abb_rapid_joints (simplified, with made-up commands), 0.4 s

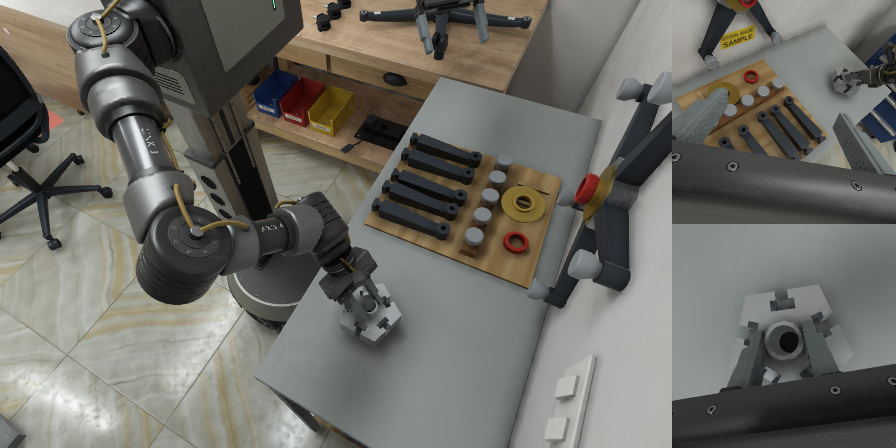R joints 80 38 -118 108 -49 -51 -17, 551 -292 82, 56 -12 -82, -22 -98 0, 37. L joints 71 58 -51 138 -64 -17 -63, 501 191 389, 57 -59 -58, -71 -71 3, 110. Torso joints 915. Camera 693 -576 884, -32 45 -83, 87 50 -7
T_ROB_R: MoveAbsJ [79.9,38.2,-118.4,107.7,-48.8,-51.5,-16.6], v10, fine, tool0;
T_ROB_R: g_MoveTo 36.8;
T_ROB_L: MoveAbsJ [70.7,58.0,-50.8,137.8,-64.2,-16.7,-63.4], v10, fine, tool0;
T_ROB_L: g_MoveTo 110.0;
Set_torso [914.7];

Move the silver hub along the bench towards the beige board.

T_ROB_R: MoveAbsJ [80.2,37.2,-119.4,107.9,-49.1,-51.9,-14.6], v20, fine, tool0;
T_ROB_R: g_MoveTo 24.2;
T_ROB_L: MoveAbsJ [70.8,58.1,-50.7,138.0,-64.2,-16.6,-63.2], v10, fine, tool0;
